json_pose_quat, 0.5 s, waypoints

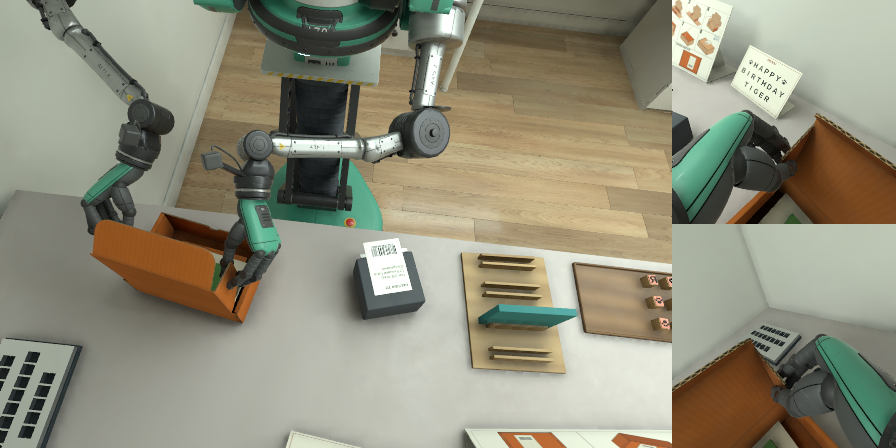R 555 -298 1022, 72 28 -63, 36 -93 0, 5, tips 18 40 124, 20 64 129, 4 57 126, -12 47 122, -28 49 109. L 595 -99 1021, 59 -49 -65, -65 -76 -1, 3, tips 19 -42 124, 21 -62 127, 4 -57 128, -12 -49 121, -28 -49 109. Base. Camera 815 67 1689, -45 1 -89, -9 99 6
{"right": {"position": [0.555, -0.298, 1.022], "rotation": [0.078, -0.888, -0.167, -0.420], "gripper": 0.005, "thumb": [0.018, 0.040, 0.124], "index": [0.020, 0.064, 0.129], "middle": [0.004, 0.057, 0.126], "ring": [-0.012, 0.047, 0.122], "little": [-0.028, 0.049, 0.109]}, "left": {"position": [0.595, -0.099, 1.021], "rotation": [0.141, 0.850, -0.317, 0.397], "gripper": 0.003, "thumb": [0.019, -0.042, 0.124], "index": [0.021, -0.062, 0.127], "middle": [0.004, -0.057, 0.128], "ring": [-0.012, -0.049, 0.121], "little": [-0.028, -0.049, 0.109]}, "base": [0.000, 0.000, 0.000]}

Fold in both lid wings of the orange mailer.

{"right": {"position": [0.534, -0.335, 1.042], "rotation": [0.142, -0.854, -0.301, -0.400], "gripper": 0.024, "thumb": [0.016, 0.027, 0.124], "index": [0.020, 0.071, 0.127], "middle": [0.004, 0.068, 0.125], "ring": [-0.013, 0.061, 0.122], "little": [-0.028, 0.064, 0.109]}, "left": {"position": [0.589, -0.058, 1.042], "rotation": [0.204, 0.793, -0.442, 0.365], "gripper": 0.022, "thumb": [0.017, -0.029, 0.124], "index": [0.021, -0.071, 0.126], "middle": [0.005, -0.070, 0.127], "ring": [-0.012, -0.065, 0.121], "little": [-0.028, -0.065, 0.109]}}
